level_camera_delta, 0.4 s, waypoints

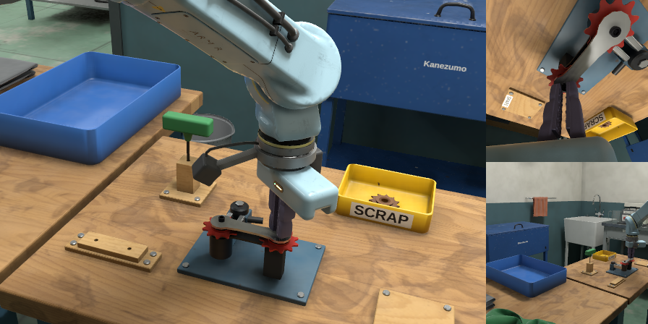R 58 384 549, 0 100 0, -48 0 88, 6. Camera 1272, 2 48 88, 100 -4 0

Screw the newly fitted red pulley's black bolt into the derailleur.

R503501501500606500494
